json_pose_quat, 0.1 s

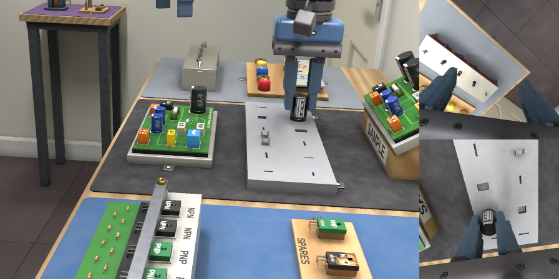R 611 -244 44, 0 0 -100, -86 50 0, 23. L 562 119 129, 0 0 -100, 0 100 0, 94. Base. Camera 120 -878 298, 44 82 -38, 89 -46 4
{"right": {"position": [0.611, -0.244, 0.044], "rotation": [0.001, -0.499, 0.867, -0.001], "gripper": 0.023}, "left": {"position": [0.562, 0.119, 0.129], "rotation": [0.000, 0.000, -1.000, 0.000], "gripper": 0.094}, "base": [0.000, 0.000, 0.000]}

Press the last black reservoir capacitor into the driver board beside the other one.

{"right": {"position": [0.610, -0.244, 0.049], "gripper": 0.000}}
